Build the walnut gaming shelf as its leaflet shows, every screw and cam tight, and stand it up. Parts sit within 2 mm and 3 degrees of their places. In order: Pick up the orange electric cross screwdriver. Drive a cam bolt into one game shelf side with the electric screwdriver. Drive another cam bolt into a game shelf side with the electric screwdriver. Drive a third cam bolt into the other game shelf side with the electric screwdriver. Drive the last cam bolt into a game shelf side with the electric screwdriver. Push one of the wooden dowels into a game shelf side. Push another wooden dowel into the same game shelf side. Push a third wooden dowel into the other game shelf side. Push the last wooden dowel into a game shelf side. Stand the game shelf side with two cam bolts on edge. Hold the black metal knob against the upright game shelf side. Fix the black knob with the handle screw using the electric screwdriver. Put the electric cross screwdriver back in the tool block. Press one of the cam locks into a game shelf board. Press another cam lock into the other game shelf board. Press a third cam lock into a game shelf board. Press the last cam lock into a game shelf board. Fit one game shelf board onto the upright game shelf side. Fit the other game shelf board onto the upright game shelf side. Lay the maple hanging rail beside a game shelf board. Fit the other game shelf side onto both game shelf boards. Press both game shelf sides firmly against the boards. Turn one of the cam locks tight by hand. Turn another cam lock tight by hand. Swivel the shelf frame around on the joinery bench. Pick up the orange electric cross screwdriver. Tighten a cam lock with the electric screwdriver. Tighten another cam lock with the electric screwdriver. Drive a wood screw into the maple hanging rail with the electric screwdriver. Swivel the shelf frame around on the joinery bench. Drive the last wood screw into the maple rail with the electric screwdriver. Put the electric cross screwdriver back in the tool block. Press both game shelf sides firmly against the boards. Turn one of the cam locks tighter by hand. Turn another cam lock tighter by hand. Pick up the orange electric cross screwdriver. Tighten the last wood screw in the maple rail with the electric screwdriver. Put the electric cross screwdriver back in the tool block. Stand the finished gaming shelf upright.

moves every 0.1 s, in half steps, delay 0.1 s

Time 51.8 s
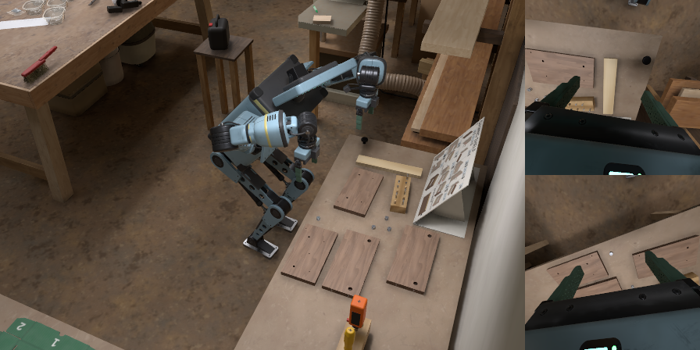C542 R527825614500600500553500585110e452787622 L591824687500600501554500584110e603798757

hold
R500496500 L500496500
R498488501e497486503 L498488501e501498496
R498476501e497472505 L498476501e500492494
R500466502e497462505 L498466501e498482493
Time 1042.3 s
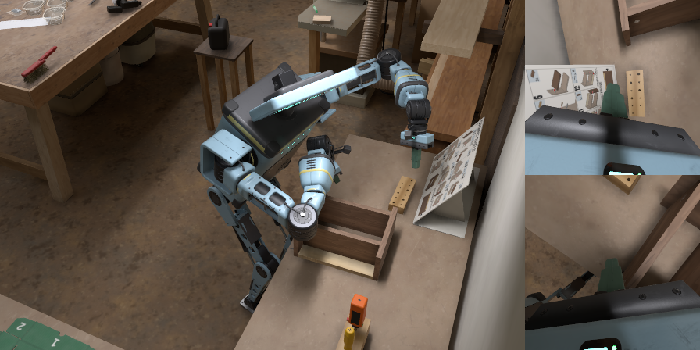C542 R555838613534593515539500408000e519804532 L627822612501592460434530568000e614770711

hold
hold
hold
hold
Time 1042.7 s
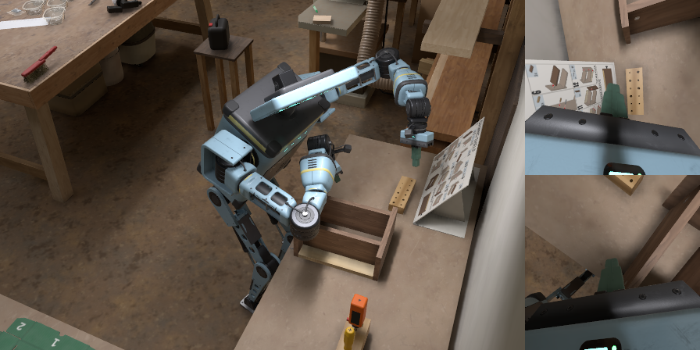C542 R556838613534593515539500408000e520804532 L627822612501592461433530568000e614770711

R501500494505514503520 L489504479500500500540
R504502484513528507500 L475510451500500500540
R504502474522544510500 L460518422500502500540
R506502468528556513500 L448522401500502500540e513484404
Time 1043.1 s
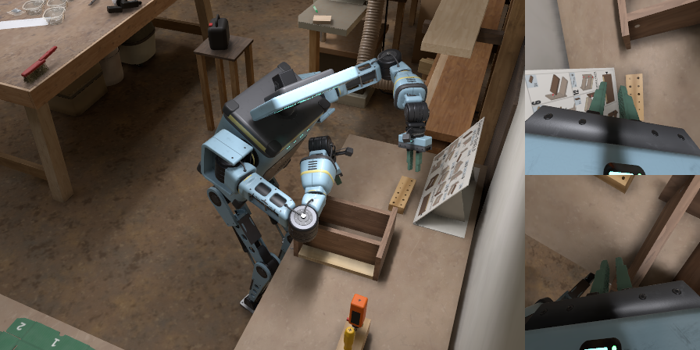C542 R556838611533593517520511403020e517807530 L622824603501592460434530569036e616769702

R508502467529562515500 L443522391500502500540e507478390
R509502465529564515500 L443522391500500498533
R508502467529564515500 L442522393
R508502467529562515500 L442522393498502500500
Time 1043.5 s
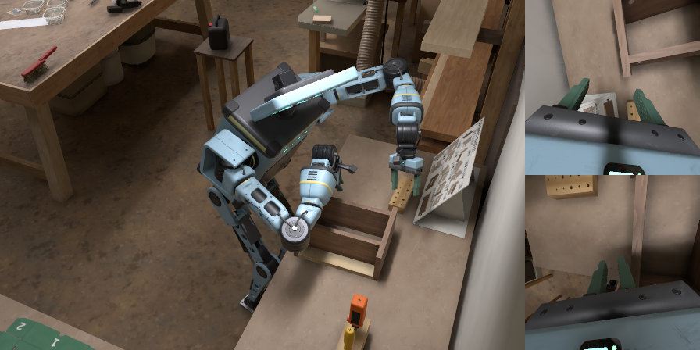C542 R558838604531593521477529407020e512812527 L610829582501592461434530569084e616766683

R508502467529562515500 L448522396e480504392
R508502467529562515500 L451520405500502500500e473502401
R508502467529562517500 L462514431
R510502467528562519500 L476510457
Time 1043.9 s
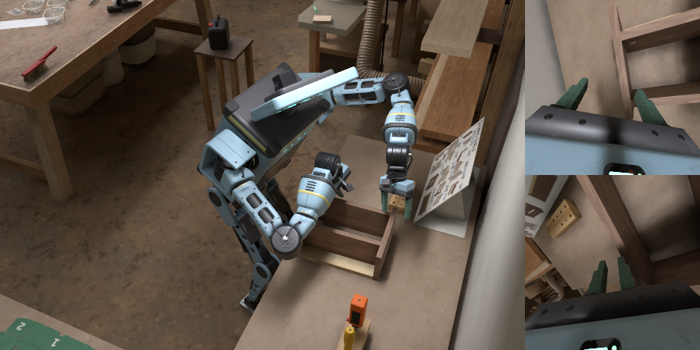C542 R560838597532591527434541437020e504818523 L598833560500592461435530570084e612767659

R510502469528562519500 L490504481
R510502467530562522500
R508502467530560522500
R508502467529560524500 L500500500
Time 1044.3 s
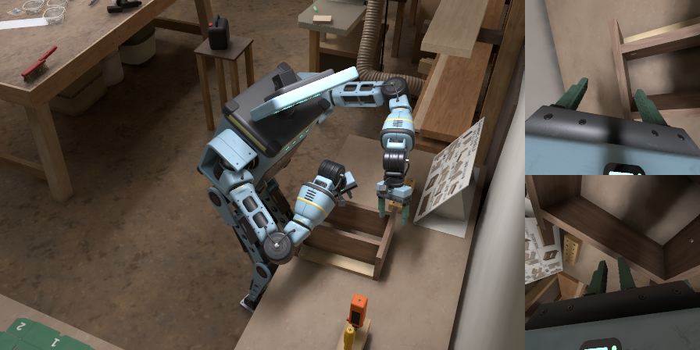C542 R562839589531589533407536491020e497823521 L596834557501592461435530570084e610768653

R508502467529560524500
R508502467527560523500
R508502467527560525500
R508502467528560528500
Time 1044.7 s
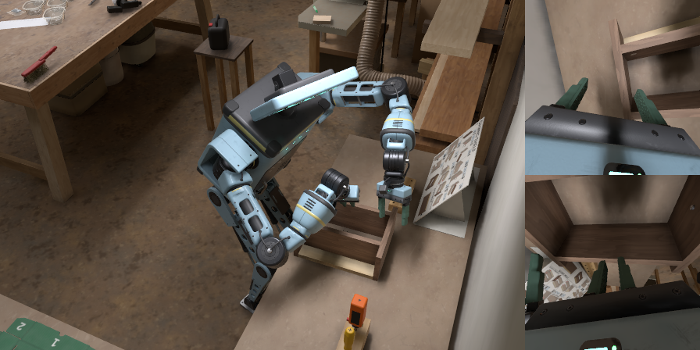C542 R564839582531588537408518534020e493826520 L596834557501592461435530570084e610768653

R508500467528560528500
R508500467528558528500
R508502467528558530500
R508502469528558530500
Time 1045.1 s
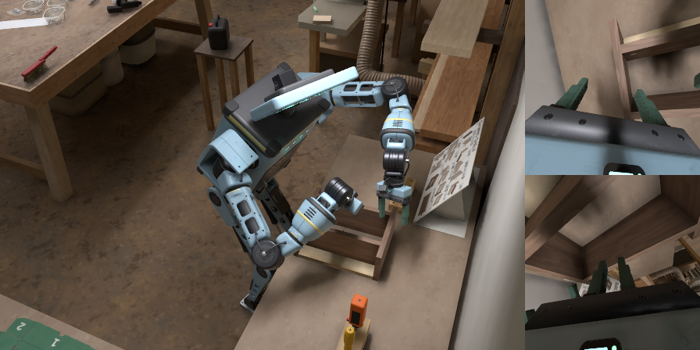C542 R566839574530585543436485576020e489829520 L596834557501592461435530570084e610768653

R508502467528558530500
R508502467527558532500
R508500467527556533500
R508500469529556534500
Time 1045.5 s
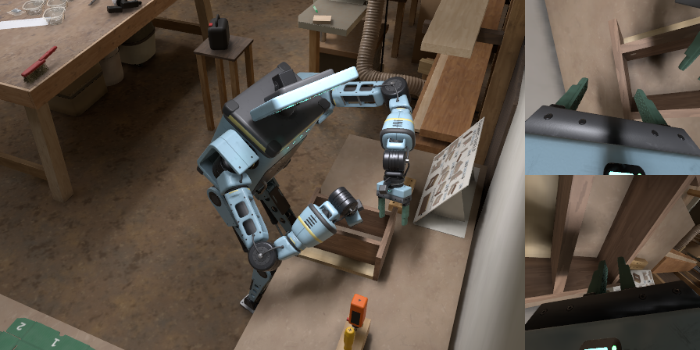C542 R567840567529583547481457588020e487830520 L596834557501592461435530570084e610768653

R510502467527556533500
R508502467527554533500
R508500467526554535500
R508502469526556537500
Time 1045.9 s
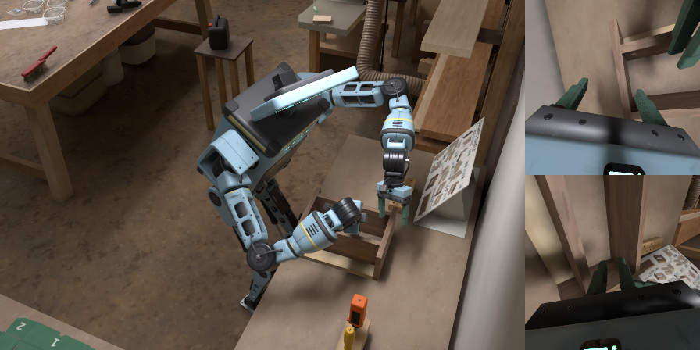C542 R569840559529580552530441575020e486830520 L596834557501592461435530570084e610768653

R510500469526554537500
R508502467526554537500
R508500467527552540500
R508502467527552540500
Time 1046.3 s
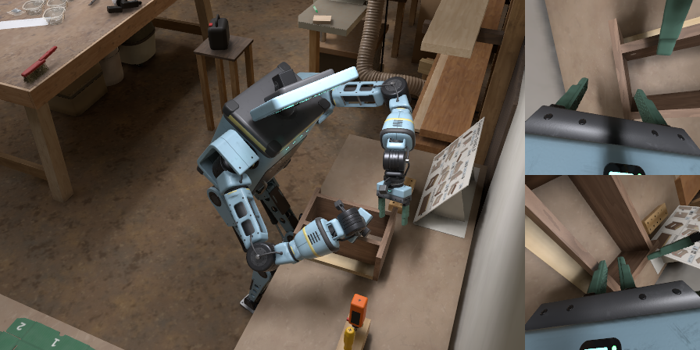C542 R571840552528578556572444541020e486830519 L596834557501592461435530570084e610768653

R510500469525552539500
R508502467525552541500
R508500467527550542500
R510500467527550542500
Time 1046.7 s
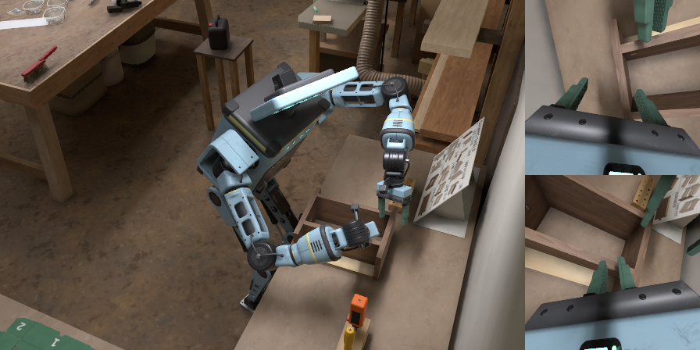C542 R573840545527574561594467498020e487829519 L596834557501592461435530570084e610768653

R510500469525548539500e503488495
R507500471524546537500
R506500477517534529500
R505500487510522517500
